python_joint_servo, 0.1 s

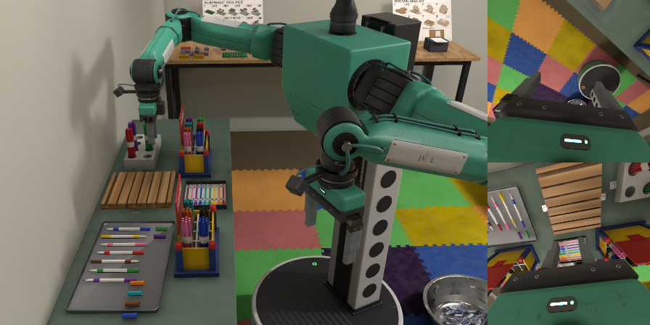R joints 99 52 -104 110 -87 81 -99, 549 -250 218, 0 1 -100, -40 -92 -1, 38. L joints 122 89 -108 113 96 -102 25, 436 516 320, 0 0 -100, 0 -100 0, 110. Torso joints 654. Base. Camera 880 1067 850, -39 -79 -48, -90 44 0
right.servo_j([1.728, 0.900, -1.808, 1.920, -1.518, 1.421, -1.727])
right.gripper.move(0.038)
left.servo_j([2.128, 1.550, -1.893, 1.976, 1.676, -1.780, 0.434])
left.gripper.move(0.110)
torso.move(0.654)
base.move(0.000, 0.000, 0.000)

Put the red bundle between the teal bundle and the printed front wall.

right.servo_j([1.716, 0.997, -1.815, 1.880, -1.534, 1.424, -1.861])
left.servo_j([2.129, 1.549, -1.892, 1.975, 1.677, -1.782, 0.434])
